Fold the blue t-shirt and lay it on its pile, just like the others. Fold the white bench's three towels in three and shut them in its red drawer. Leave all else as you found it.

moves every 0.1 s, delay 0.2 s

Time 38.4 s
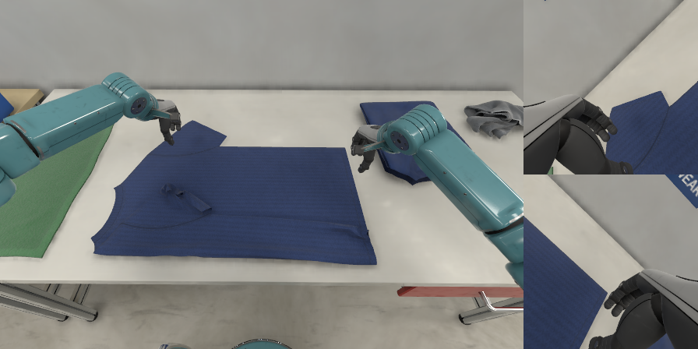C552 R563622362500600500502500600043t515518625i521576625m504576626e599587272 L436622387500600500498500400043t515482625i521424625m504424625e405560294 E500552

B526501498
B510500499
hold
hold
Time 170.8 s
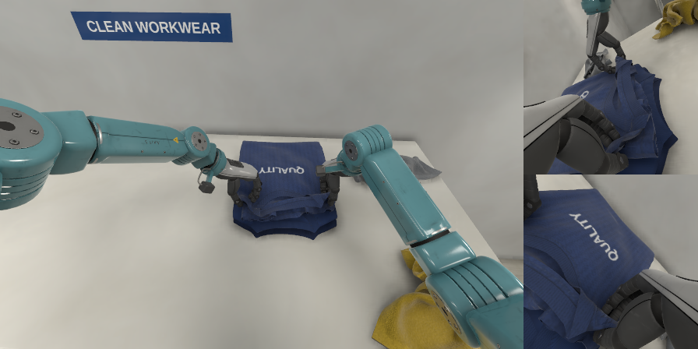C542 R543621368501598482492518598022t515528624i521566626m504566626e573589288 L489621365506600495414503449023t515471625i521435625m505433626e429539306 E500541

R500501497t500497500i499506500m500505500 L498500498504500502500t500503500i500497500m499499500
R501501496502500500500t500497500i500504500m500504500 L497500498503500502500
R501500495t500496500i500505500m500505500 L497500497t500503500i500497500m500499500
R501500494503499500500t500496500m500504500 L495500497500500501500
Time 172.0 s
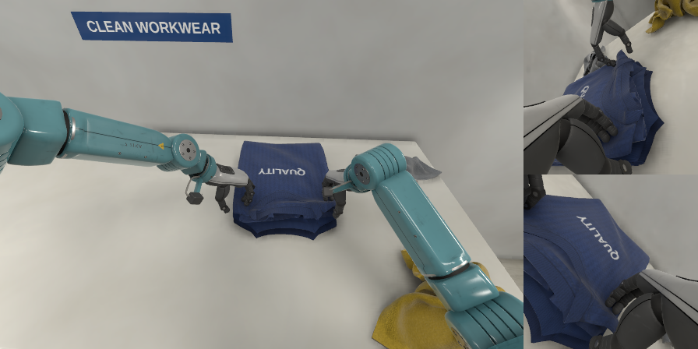C542 R544621360501600493489507599045t515519624i522579625m504579625e579596279 L482621361501600501414501450039t515480625i521426626m504425625e423532304 E500541

R501501490501500500500t500507499i499497499m500498499 L492500495500500500500
R501501490502500500500t500501500i500499500m499500500 L492501495500500499500
R502501490502500500500t500504499i500495499m500497500 L493501495m500501500
R502501490t500495500i500497500e508503492 L494500495501500499500
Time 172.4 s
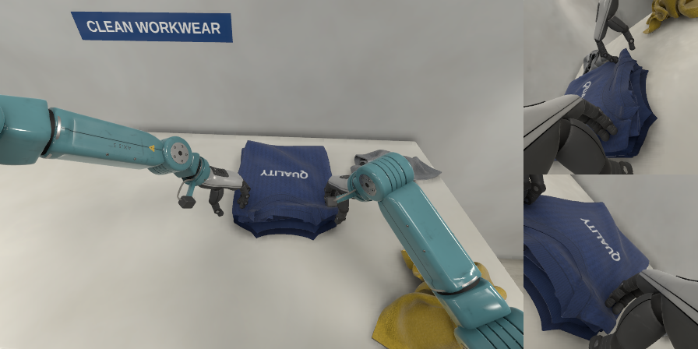C542 R545621355501600496489504599044t515521624i521580626m505579625e581599275 L479620358501600501414501450043t515482625i521424626m504423625e420531303 E500541

R501500494i500495500m500496500
R500501497500500500500 L499500499500500500500
Ri500496500m499497500
hold
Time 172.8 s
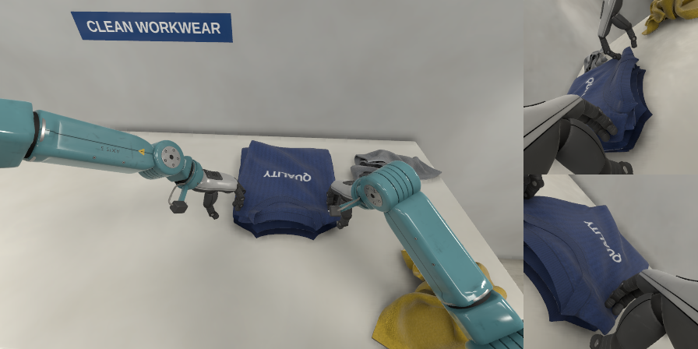C542 R546621352500600498489502599043t515519624i521577625m504577625e584600272 L477620356503600502414503450043t515482625i521424626m504424625e416530302 E500541

Rm500498500
L499500500t500501500
R501500496501500500500m500500501 L497500499
R502501493 L495500497500500499500
R502501492501500500500 L494500497501500499500
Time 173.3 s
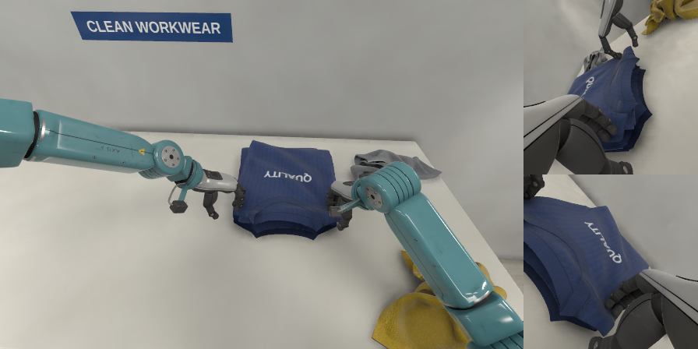C542 R545621352500600498489502599042t515518624i521576625m504575625e584600271 L476621356502600502414503450043t515482625i521424626m504424625e416530302 E500541

R502500493 L494500497501500499500
R503500493500499500500m500499499 L493499498501500498500
R503499493i499498500 L494498497501501498500
R502499493m500500499 L494498497501501498500
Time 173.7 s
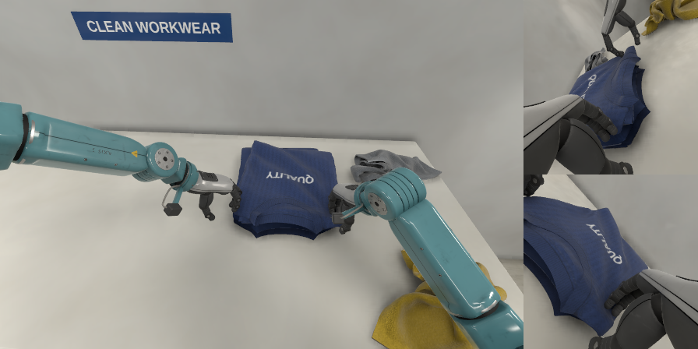C542 R546621349500600500489500599043t515518624i521576625m504576626e586601268 L474620355504600503414505450043t515482625i521424626m504424625e412530301 E500541

R502498493500499500500m500501500 L494498498
R503497494 L494498498501500498500
R504496494 L494497497
R504496494499499500500 L494496497501500498500
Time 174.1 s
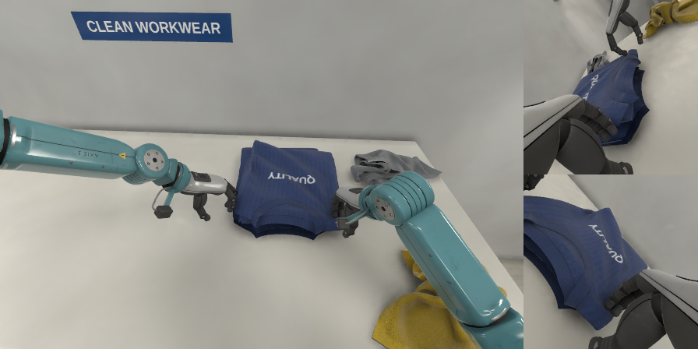C542 R547620346500600500488500599042t515518624i520575626m504575625e587602266 L471620354506600504413507450044t515482625i521424626m504424625e409531299 E500541

R504496494i501500500 L494495498501500498500
R504495495500499500500 L494495498501501498500
R504495495i501501499 L494494498501501498500
R504494495500499500500 L494494498
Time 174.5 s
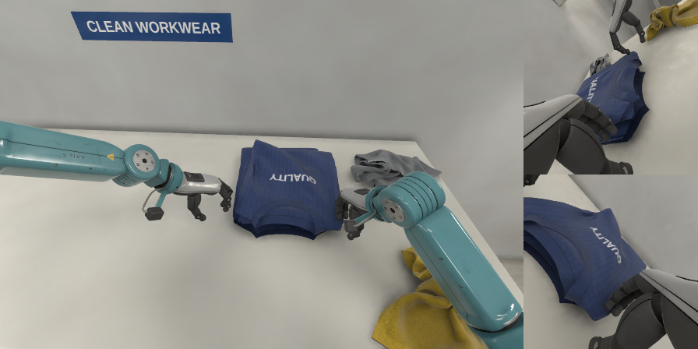C542 R549619343500600500487500599042t515518624i521575626m504576625e589601265 L469618353509599505414511451044t515482625i521424626m504424625e404531297 E500541

R505493495500499500500 L495494498501500498500
R505493495500499500500i500501500 L495494498
R505493495 L495493498501500498500
R505492496500499500500i500500501 L494492499501501498500
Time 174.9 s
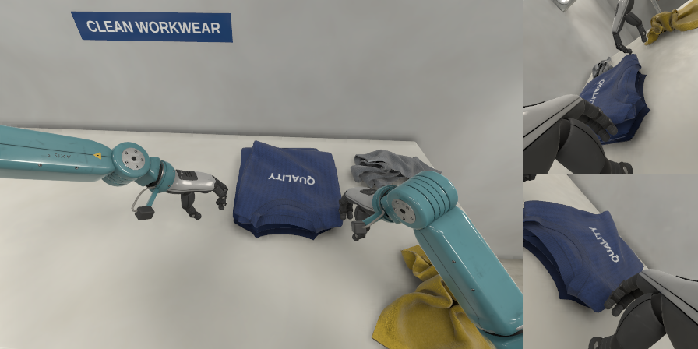C542 R551616341500600500485500599043t515518624i521576625m504576625e592601264 L466615352512599507414514452044t515482625i521424626m504424625e399531294 E500541

R506492496 L495492498501501498500
R506491496500499500500 L495492498501500498500
R506491496 L495491499501500498500
R506491497500499500500 L495491499
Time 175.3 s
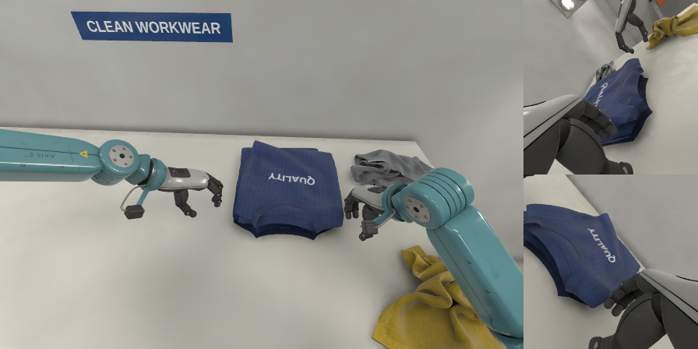C542 R553612339500600500484500599043t515518624i521576626m504576625e594600263 L464612352515599508414517453044t515482625i521424626m504424625e395531292 E500541

R506491497 L495491499501500498500
R507490497500499500500 L495491499501500498500
R506489497 L495490499501501498500
R507489498500499500500 L496489500
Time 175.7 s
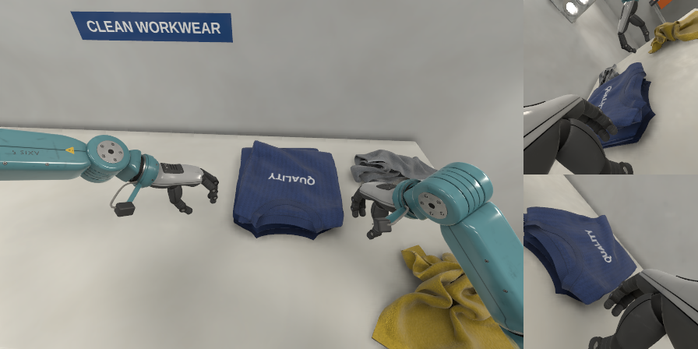C542 R556608338500600500483500598043t515518624i521576626m504576625e596598264 L462608351518598510414520453044t515482625i521424626m504424625e392530289 E500541

R507490498499499500500 L496489499501500498500
R507490498 L496490499501500498500
R506490498500499500500 L496491500501500498500
R504493499 L498494500
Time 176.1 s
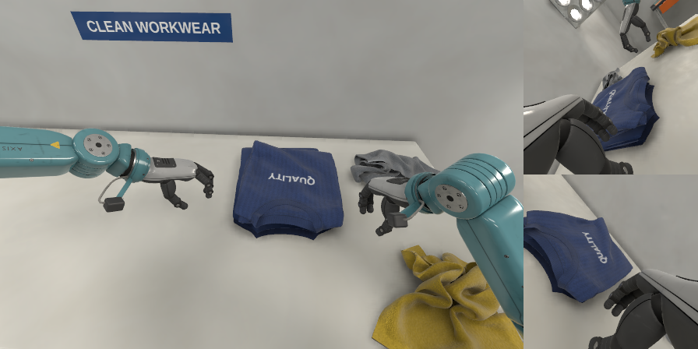C542 R559604337500600500481500598043t515518624i521576626m504576625e598596264 L461603351520597511415523454044t515482625i521424626m504424625e389530287 E500541

hold
hold
hold
hold
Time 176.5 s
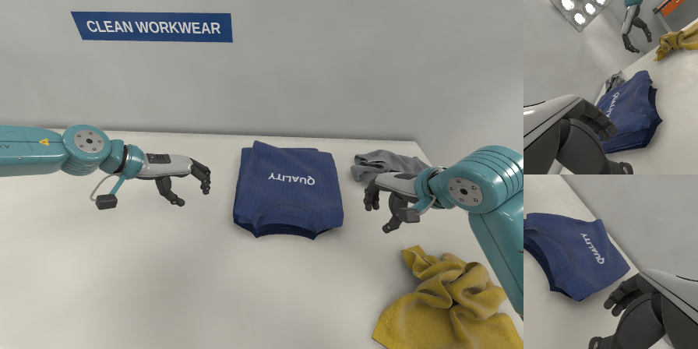C542 R560602336500600500480500598043t515518624i521576626m504576625e599596265 L460601351521597512415525454044t515482625i521424626m504424625e388529286 E500541

hold
L500501500
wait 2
R500500501
R499500504501500500500
R497500507502500500500i500499500
R496500509502501501500t500504500i500496500m500498500
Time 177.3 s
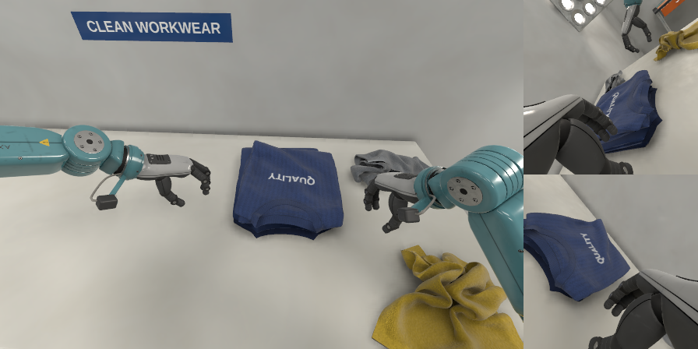C542 R560602337500600500480500598043t515518624i521576626m504576625e599596265 L460601351521597512415525454044t515482625i521424626m504424625e388529286 E500541

R496501510503501501500t500502500i500498500
R496501512504500501500t500503500i500498500
R496500513504500500500t500507499i499495499m500497499
R495500515504501501500t500499500i500499500m500499500
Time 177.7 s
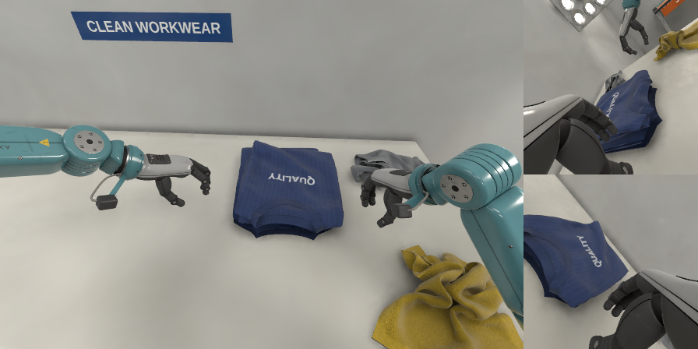C542 R559602341499600504481496598039t515520624i521573626m504574625e597596266 L460602351521597512415525454044t515482625i521424626m504424625e388529286 E500541

R494501517505501501500t500504500i500496500m500498500
R493502519506501501500t500499500i500500501
R493502521506501501500t500502500i500498500
R493502524507501501500t500507499i500495498m500497499
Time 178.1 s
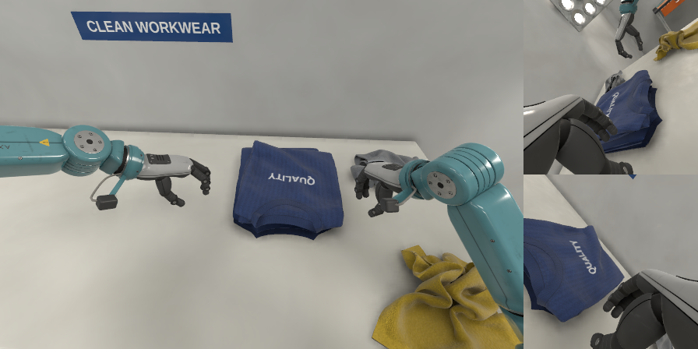C542 R557602347498600509482491598034t515522624i521571625m504573625e595596268 L460602351521597512415525454044t515482625i521424626m504424625e388529286 E500541

R492502526508500501500t500503500i500496499m500495500
R492503527509501501500i500497500
R492504528509501502500t500501501i500498501m500496501
R493505529509501502500i500497501m500495501
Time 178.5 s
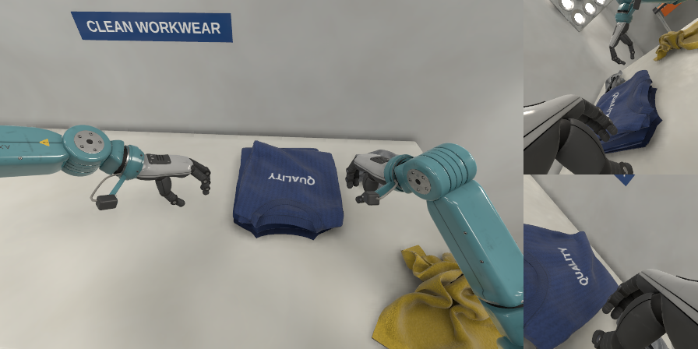C542 R553603357497598519483481597025t516527623i521566624m504569625e591597271 L460602351521597512415525454044t515482625i521424626m504424625e388529286 E500541

R493505530509501501500t500503500i500496500m500495500
R494505531509501501500t500504500i500495500m500494500
R494506531509501502500t500504500i500496500
R495507531509501502500t500504500m500497500
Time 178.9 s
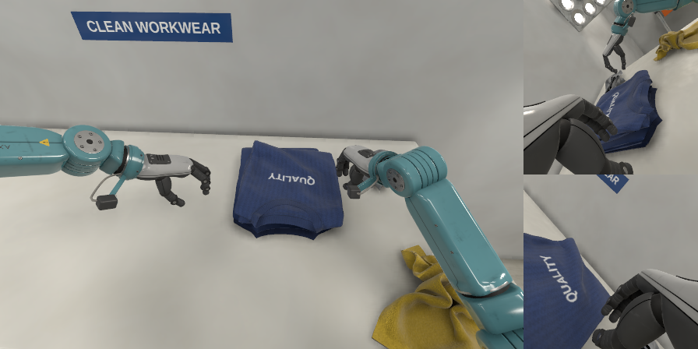C542 R550605372495594533485467593019t516529624i521562625m504563626e584597275 L460601351521597512415525454044t515482625i521424626m504424625e388529286 E500541

R496507531508501501500t499504500i500498500
R496509531507500501500t499500500m500498500
R496510531506500501500t500504499i500495499m500497499
R497512527505500501500t500501500i500499500m500499500
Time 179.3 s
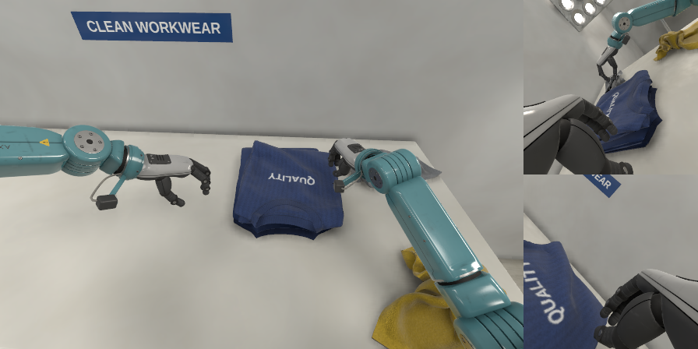C542 R548607385494590544487456589011t515533624i521559626m504559626e579596279 L460601351521597512415525454044t515482625i521424626m504424625e388529286 E500541

R498512521505500500500t500504499i500497499m500498499
R499512515504500500500t500500501i500501500m500501500
R499511510504500501500t500501500i500499500m500499500
R500511506t501505498i500497499m500498499
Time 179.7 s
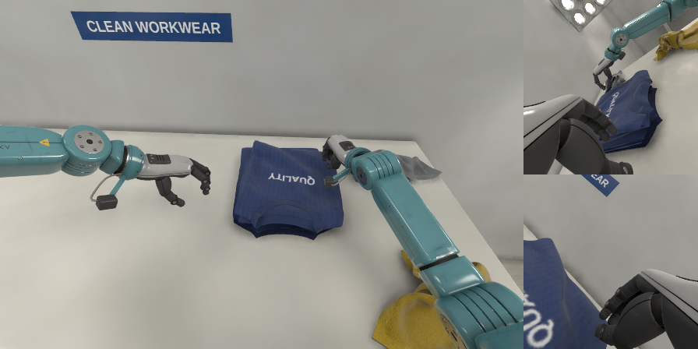C542 R546612396493586550487450585006t515536624i521556625m504557625e574593283 L460601351521597512415525454044t515482625i521424626m504424625e388529286 E500541

R500512503t500501500i500501500m501500500
R500512502m500501501
R500511501i500503501m500502501
R500511500
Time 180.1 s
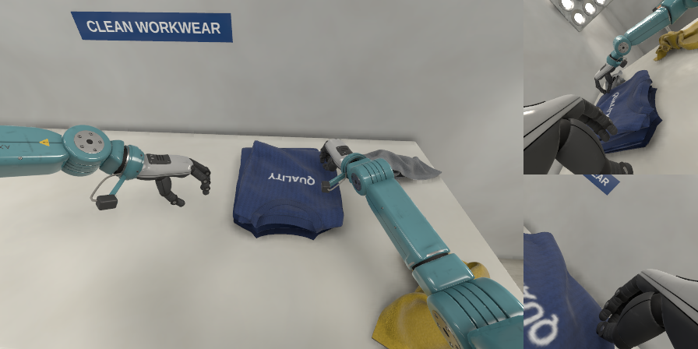C542 R546617399492585552488447584003t516538623i521555625m504556625e572593284 L460601351521597512415525454044t515482625i521424626m504424625e388529286 E500541

R500510500
R500506500
hold
Rt500498501
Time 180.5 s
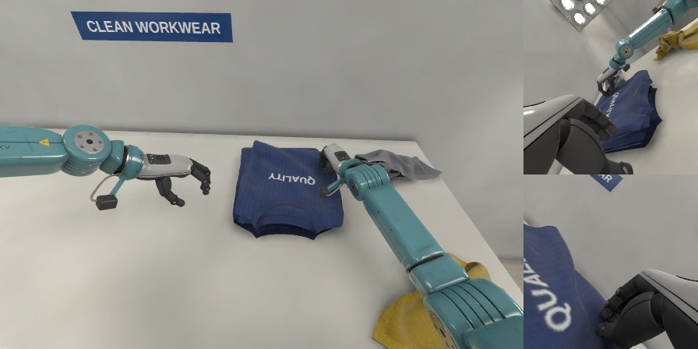C542 R546621399492585552488447584005t515537624i521557625m504558626e571594284 L460601351521597512415525454044t515482625i521424626m504424625e388529286 E500541

hold
Rt500497501
R500502501
R500502502t500497501
R499502502
R499502502500499500500t500496501
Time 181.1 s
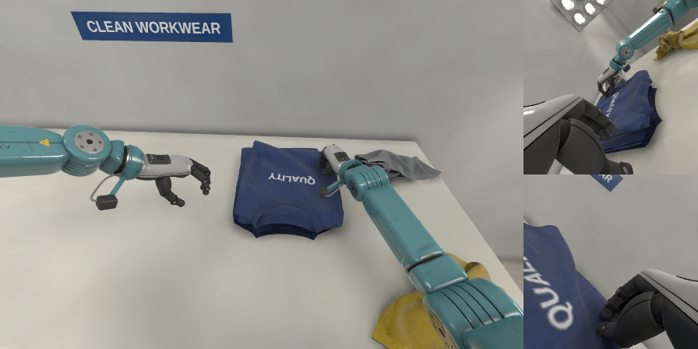C542 R546621399492585552488447584005t515537624i521557625m504558626e571594284 L460601351521597512415525454044t515482625i521424626m504424625e388530286 E500541

R499502503
R499502503500499500500
R499503504500499500500
R499503504500499500500
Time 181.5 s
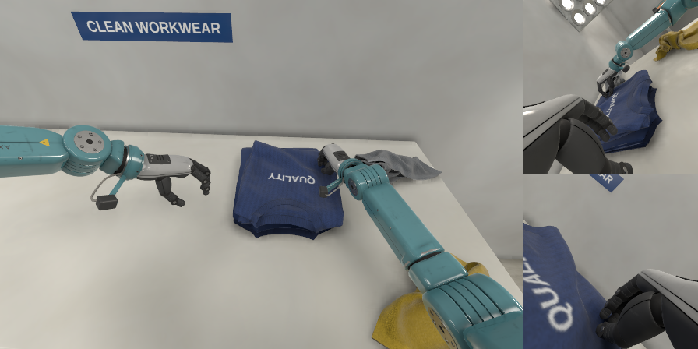C542 R546621400492585553487447584006t515536625i521557625m504558626e571593285 L460601351521597512415525454044t515482625i521424626m504424625e388530286 E500541

R498503505500498500500
R497503505
R497503506501498500500t501498500
R497503506
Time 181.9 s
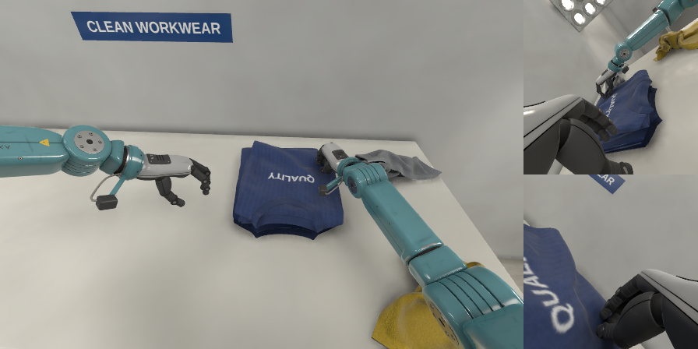C542 R545621402491584553485446583007t514536625i521557625m504558626e571591287 L460601351521597512415525454044t515482625i521424626m504424625e388530286 E500541

R497503507500498500500
R497503507500498500500
R497503506501498501500t502498501
R497503506501498501500
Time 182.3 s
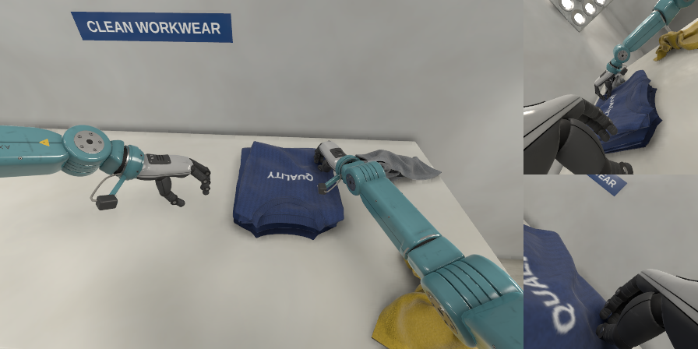C542 R544621404489584553483446582007t514535624i521557625m504558626e571588289 L460601351521597512415525454044t515482625i521424626m504424625e388530286 E500541

R497503506500498500500t502499501
R497502506500498500500
R497503505
R498503505500499500500
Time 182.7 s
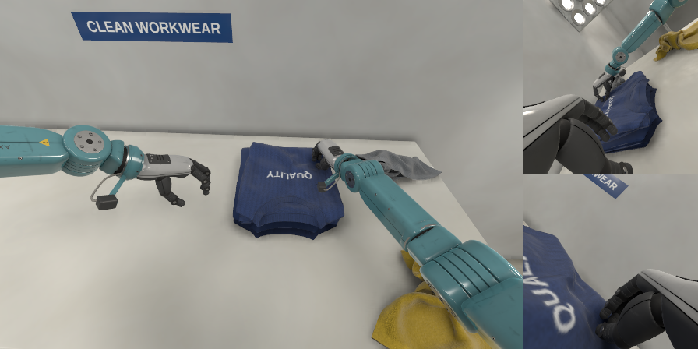C541 R542621407487583554481445581007t515536624i521557625m504558626e570584292 L460601351521597512415525454044t515482625i521424626m504424625e388530286 E500541

R498503504500499500500
R499502503500499500500
R499502503500499500500t500497500
R499502502500499500500
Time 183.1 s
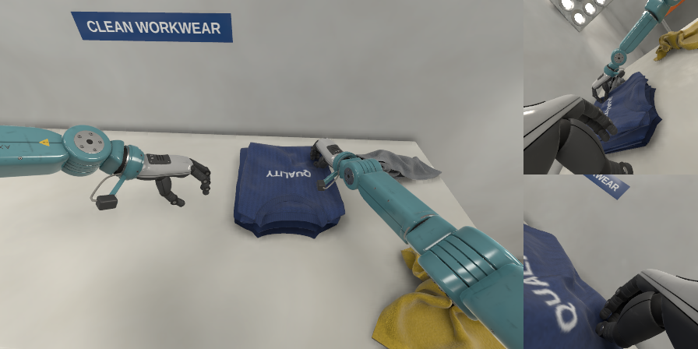C542 R542621408486583554479444580005t516537624i521557625m504558626e569580295 L460601351521597512415525454044t515482625i521424626m504424625e388530286 E500541

R499502502
hold
Rt500497501
hold
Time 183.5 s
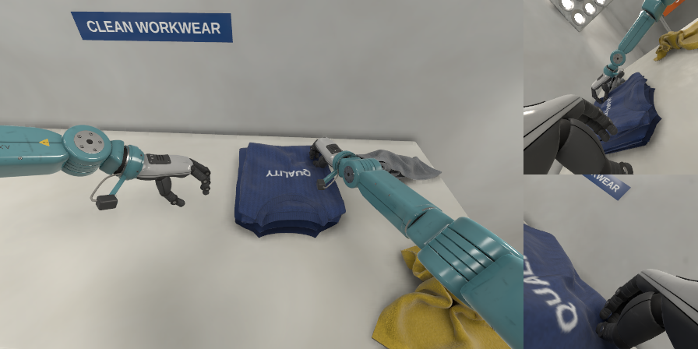C542 R541621409486583554478444580006t516536624i521557625m504558626e569577297 L460601351521597512415525454044t515482625i521424626m504424625e388529286 E500541

hold
Rt499497501
hold
R499501500500499500500
R499498499
R501494497t500497501
R502490496
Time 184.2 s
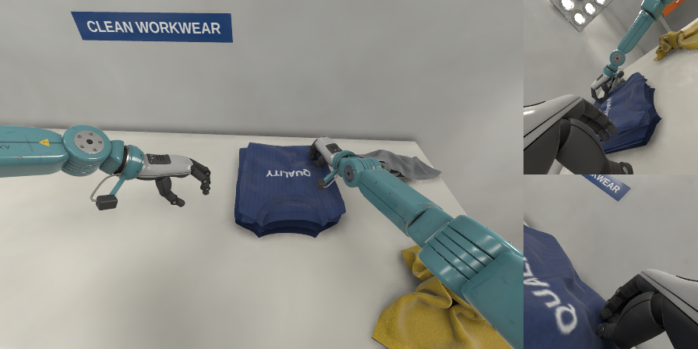C542 R541621409485583554478444580007t515535624i521557625m504558626e569577297 L460601351521597512415525454044t515482625i521424626m504424625e388529286 E500541

R503488496
R503488495499501500500t500501500
R504488493t500500499i500502500m500502500
R505487491498501500500t500501499
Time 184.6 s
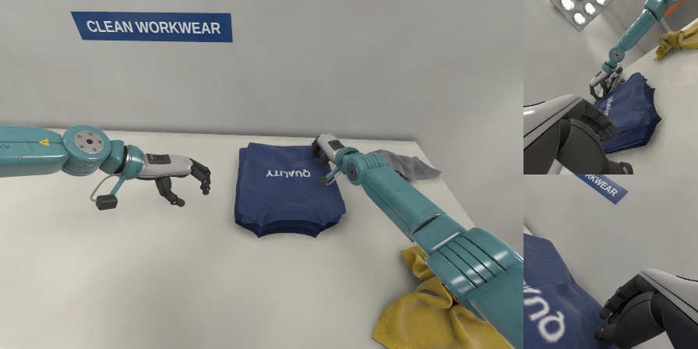C542 R542616407486583553478445581009t515534625i521557625m504558626e573581294 L460601351522597512415525454044t515482625i521424626m504424625e388529286 E500541

R506486488497501499500t500498500i500503500m500503500
R509486486496501499500
R511485484495501499500t500497500i500503500m500503500
R513485482495501499500i500503500
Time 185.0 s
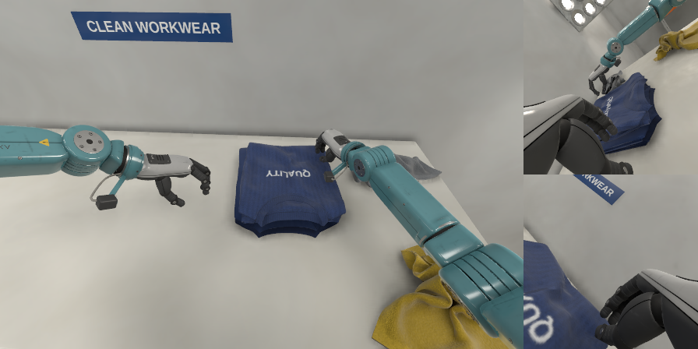C542 R545610402487586550479448583012t515533625i521560625m504561626e578584290 L460601351522597512415525454044t515482625i521424626m504424625e388529286 E500541

R514485480495501499500t500496500i500504500m500503500
R516487478495501499500
R518488477495501499500t500496500i500503500m500504500
R519490476495501499500
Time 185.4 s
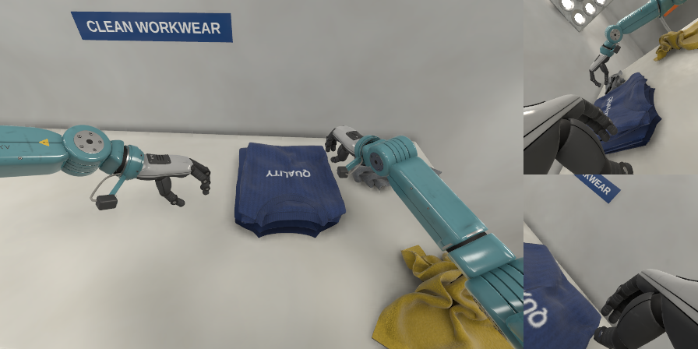C542 R550605395489589545480454586018t515530624i521564625m504563626e585586286 L460601351522597512415525454044t515482625i521424626m504424625e388530286 E500541

R519492477496501499500t501497500i500503500m500503500
R519494478496501499500
R517495479496501499500t500498500i500503500m500502500
R516497481497501499500
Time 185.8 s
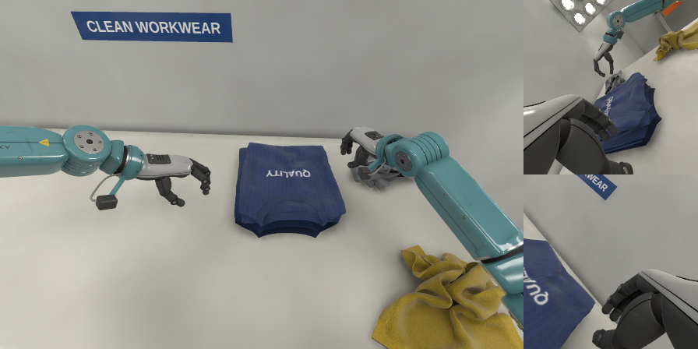C542 R559601384492592539480460590026t515526624i521567625m504567626e596586279 L460601351522597512415525454044t515482625i521424626m504424625e388530286 E500541

R514498483497501500500t500498500m500502500
R512499486i500501500
R510499488498500500500i500501500
R509500490498500499500t500499500
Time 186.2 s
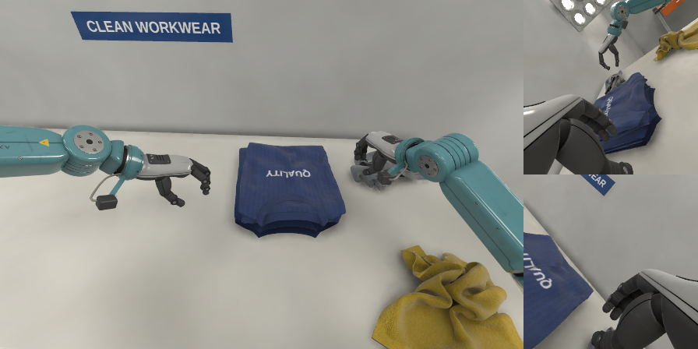C542 R565600377493593536481464591029t515525624i521569625m504569626e601586275 L460601351522597512415525454044t515482625i521424626m504424625e388530286 E500541

R507500492
hold
hold
hold
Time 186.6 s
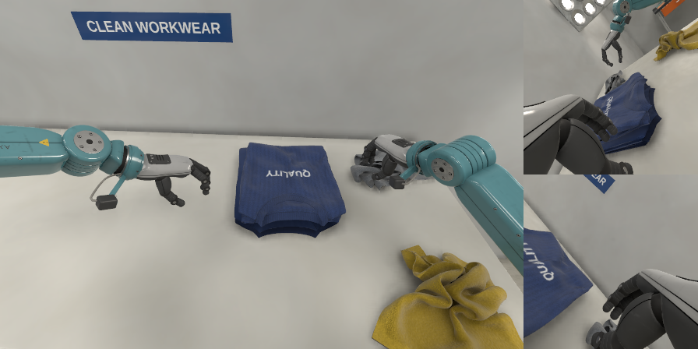C542 R568600373494594534481466592030t515524624i521570625m504570626e605585272 L460601351522597512415525454044t515482625i521424626m504424625e388530286 E500541

L501500501
L505498501501500498500
L513494503503499495500
L522490505505498491500
L529485507507496488500
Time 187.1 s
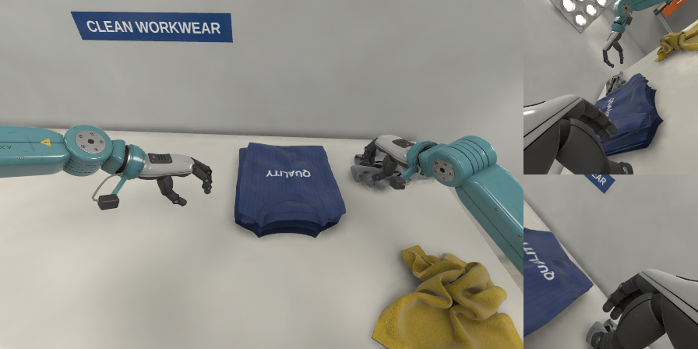C542 R568600373494594534481466592031t515524624i521570625m504570626e605585272 L461601351523596513415527454044t515483625i521424626m504424625e388530286 E500541

L533480508509493485500
L533475510510490484500
L529473511509486483500e501521502
L523474512507483484500e501525501
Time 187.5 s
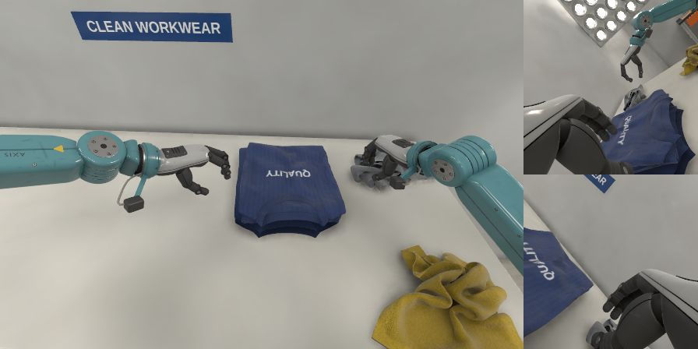C542 R568600373494594534481466592031t515524624i521570625m504570626e605585272 L476592356541587528428550451044t515483625i521424626m504424625e389537287 E500541

R500500500 L513479511504479487500e500528499
L503484508501477491500e499529497
L494493504496477495500e499530496
L486502498491477499500e499530494
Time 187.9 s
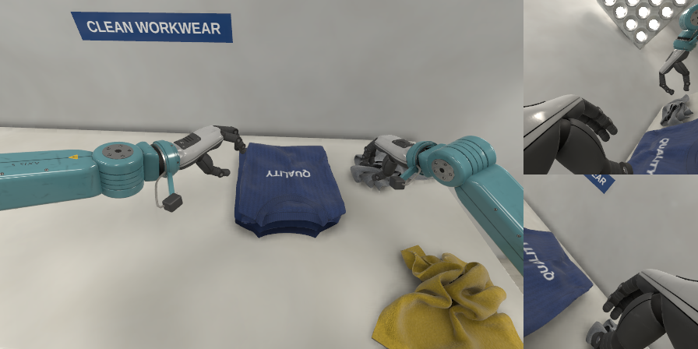C542 R568600373494594534481466592031t515524624i521570625m504570626e605585272 L483583361546577545452564440044t515483625i521424626m504424625e389544288 E500541

L481511490487479503500e499528493
L478517481484483507500e499526491
L477521474481487509500e499525490
L477522468480491511500e499523490
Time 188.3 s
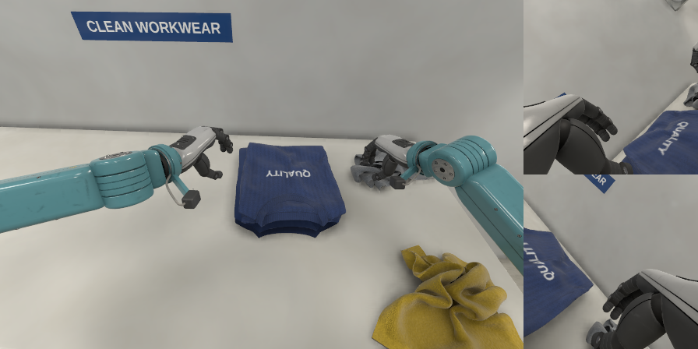C542 R568600373493594534481466592031t515524624i521570625m504570626e605585272 L476585358531584545474553419044t515483625i521424626m504424625e389556285 E500541

L478522464480495512500e499520490
L479519463481498512500e498518490
L481515465483501511500e499514491
L485512469486502509500e499511493
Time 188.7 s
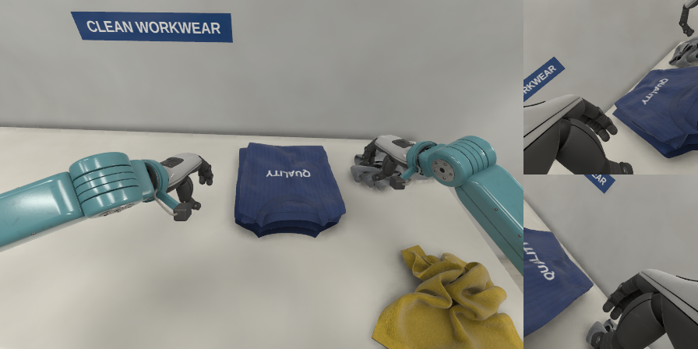C542 R568600373493594534481466592031t515524624i521570625m504570626e605585272 L465595341511598518477520405044t515483625i521424626m504424625e388568280 E500541

L488508476489502507500e500508495
L492505483492502505500e500505497
L496502491e501502499
L498501498499500501500
